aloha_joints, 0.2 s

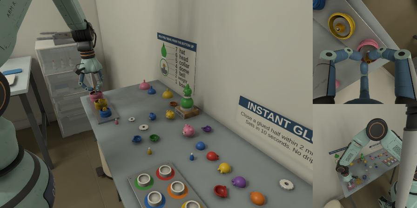R joints -54 33 101 -16 44 -39, 276 395 858, 2 -8 -100, -26 96 -8, 18, tips 0 -15 131, 16 7 132, -16 8 132. Torso joints 239. Base. Camera 145 -501 1239, 38 79 -47, 89 -45 -4
[-0.949, 0.581, 1.769, -0.281, 0.770, -0.676, 0.13, 0.000, -0.015, 0.131, 0.016, 0.007, 0.132, -0.016, 0.008, 0.132, 0.239, 0.000, 0.000, 0.000]

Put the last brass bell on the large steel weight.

[-0.950, 0.590, 1.771, -0.284, 0.759, -0.671, 0.02, 0.000, -0.016, 0.132, 0.012, 0.007, 0.130, -0.012, 0.007, 0.130, 0.239, 0.000, 0.000, 0.000]
